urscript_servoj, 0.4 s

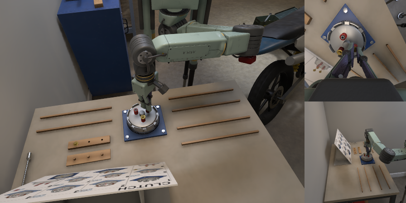R joints -49 106 74 119 68 96 -133, 613 -97 99, 0 0 -100, -86 51 0, 6. Torso joints 619. Base. Camera 1059 -29 661, -63 -7 -77, -7 100 -4
servoj([-0.8512, 1.8522, 1.2905, 2.0716, 1.1925, 1.6691, -2.3204])
rq_move(242)
set_torso([0.619])
set_base([0.000, 0.000, 0.0000])

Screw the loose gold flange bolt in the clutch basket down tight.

servoj([-0.8367, 1.7949, 1.2610, 2.0700, 1.2252, 1.7261, -1.4903])
rq_move(255)
